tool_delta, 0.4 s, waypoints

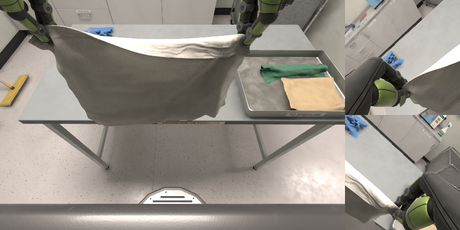R 122 163 261, -1 100 1, -10 -1 99, 0, tips 18 32 123, 23 46 124, 5 42 123, -10 43 56, -22 42 51. L -213 166 265, 0 100 0, -11 0 -99, 0, tips 16 -42 125, 23 -51 126, 6 -47 125, -10 -43 56, -22 -42 51. Base. Head 0 58. Camera 1326, 0 85 53, 100 0 0

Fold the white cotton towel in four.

R494495550500500500500t500524490i496488495m499491495r500500500l501499500 L503506550500500500500t503469485i497515494m499514492r500500500l500500500 B500500500 E500500
